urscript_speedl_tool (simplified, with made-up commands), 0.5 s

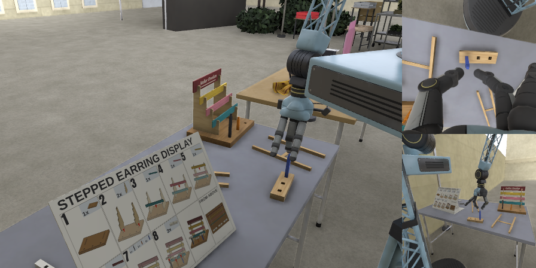R 319 509 969, -2 100 -6, -46 -6 -89, 21, tips 0 -24 176, 30 125 157, 0 21 178, -30 125 157. Base. Camera 662, 1 44 90, 100 -1 0

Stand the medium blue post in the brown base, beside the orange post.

speedl(in_tool([-0.001, -0.005, 0.047, 0.02, -0.01, 0.00]), a=5)
rq_move(227)
set_thumb([0.000, 0.008, 0.000])
set_index([0.000, 0.000, 0.000])
set_middle([0.000, -0.009, 0.000])
set_ring([0.000, 0.000, 0.000])
set_base([0.000, 0.000, 0.000])
